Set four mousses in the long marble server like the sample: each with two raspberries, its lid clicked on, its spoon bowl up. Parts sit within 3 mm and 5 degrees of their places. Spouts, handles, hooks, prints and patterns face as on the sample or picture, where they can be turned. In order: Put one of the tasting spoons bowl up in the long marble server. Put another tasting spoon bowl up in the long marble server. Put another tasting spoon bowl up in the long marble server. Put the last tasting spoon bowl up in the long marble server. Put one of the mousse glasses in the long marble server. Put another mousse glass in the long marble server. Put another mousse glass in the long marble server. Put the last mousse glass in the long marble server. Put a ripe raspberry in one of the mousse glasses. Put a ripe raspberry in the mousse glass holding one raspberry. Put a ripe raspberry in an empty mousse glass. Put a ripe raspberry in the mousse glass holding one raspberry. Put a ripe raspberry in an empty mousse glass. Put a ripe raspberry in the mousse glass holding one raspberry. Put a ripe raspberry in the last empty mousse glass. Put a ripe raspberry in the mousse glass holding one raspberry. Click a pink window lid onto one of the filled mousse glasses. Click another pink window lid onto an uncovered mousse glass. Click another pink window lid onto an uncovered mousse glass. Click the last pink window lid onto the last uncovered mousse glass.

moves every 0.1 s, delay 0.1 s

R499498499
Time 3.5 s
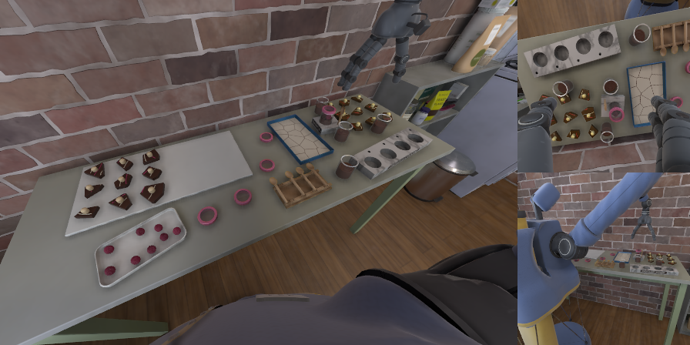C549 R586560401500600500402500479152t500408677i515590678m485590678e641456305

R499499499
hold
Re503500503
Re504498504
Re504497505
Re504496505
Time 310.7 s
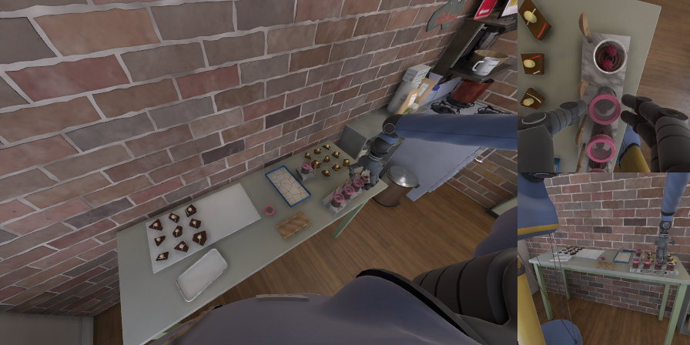C549 R634697408500600500563500422057t500460676i515539678m485541678e673555322

hold
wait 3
R499496499t500494500i500506500m500506500
R499493499
R499490498
R497488498
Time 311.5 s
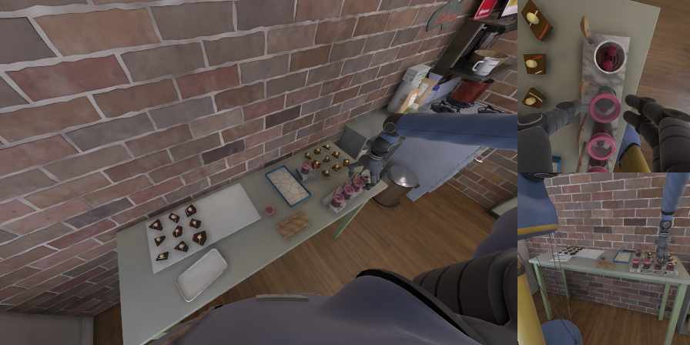C549 R634695408500600500563500422071t500452676i515546678m485546678e674555322

R490483497500499500500
R480479494500497500500
R462481489500494499500e496492507
R447486484500491500500
R439487483499490500500
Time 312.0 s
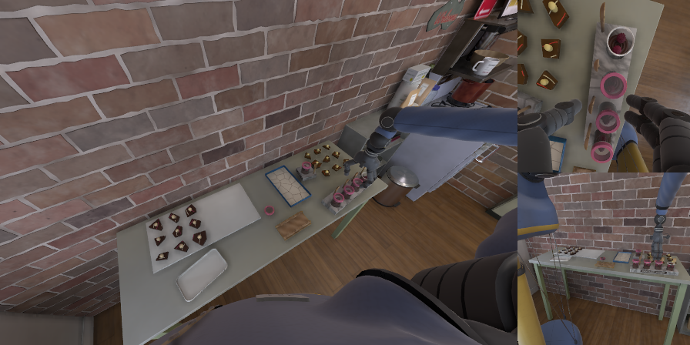C549 R622687405500600501568501426073t500452676i515547678m485547678e674552321

R439489482499490500500
R437492483499490500500e482496526
R437496482499489500500e479495530
R438498482500489500500
R438498482500490501500
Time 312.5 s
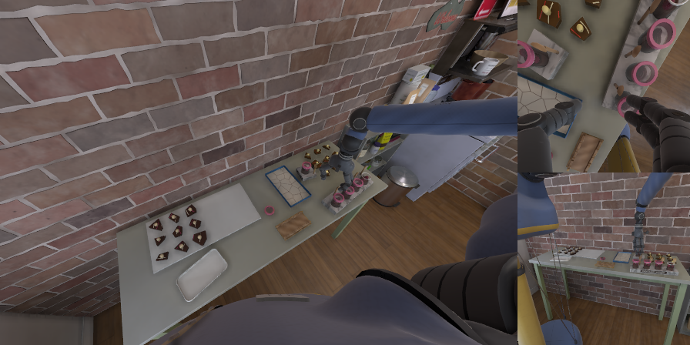C549 R589683395501600500581499441073t500451676i515547678m485547678e666550334

R437498482499490501500e473501532
R438499482499490500500e468499535
R438499483500490500500e465501535
R438501483500490501500e461504535
R439506483499489501500
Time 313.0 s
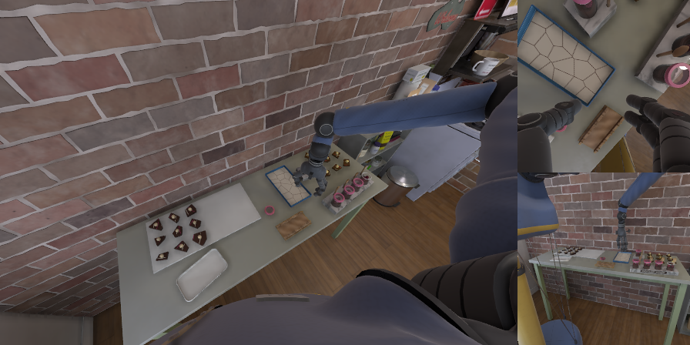C549 R555683385501600500591499458073t500451676i515547678m485547678e648550353

R441513483499489500500
R443522483500490500500
R446527484500490501500e454519528
R450528485500490501500
R456526487501492501500
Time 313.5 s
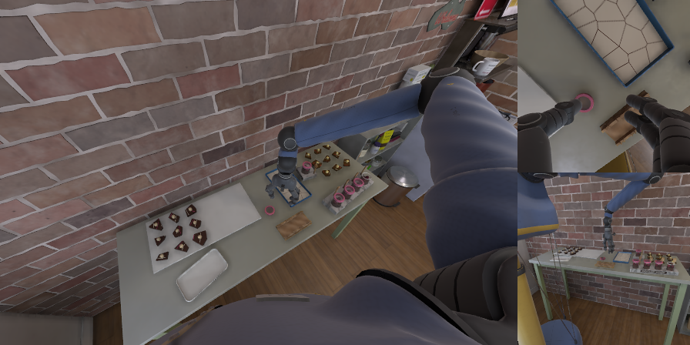C549 R524695376501600499597499477073t500451676i515547678m485547678e621557372

R469523490501494501500
R483519494
R493510497500499501500
hold
hold
